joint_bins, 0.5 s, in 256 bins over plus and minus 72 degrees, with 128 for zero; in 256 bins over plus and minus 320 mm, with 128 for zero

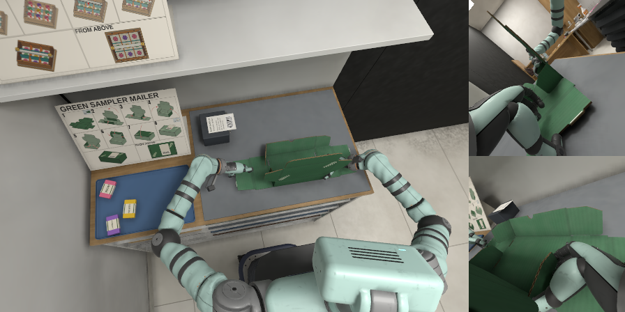R joints 22 52 -19 101 115 -66 58, 458 -180 37, -33 86 -39, 90 16 -41, 53, tips 15 -8 103, 12 78 106, 6 37 62. L joints 48 48 -41 85 132 -72 -49, 499 125 22, 0 -34 -94, 1 94 -34, 34, tips 13 -6 91, 13 -69 92, 5 -37 62. Torso joints 220. Base. Camera 164 220 1060, 37 -7 -93, -18 -98 0

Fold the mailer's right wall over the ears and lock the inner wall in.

128 128 128 128 128 128 128 159 128 128 128 128 129 128 128 128 128 138 129 126 133 130 127 143 90 127 127 128 128 128 128 128 128 128 128 128 128 128
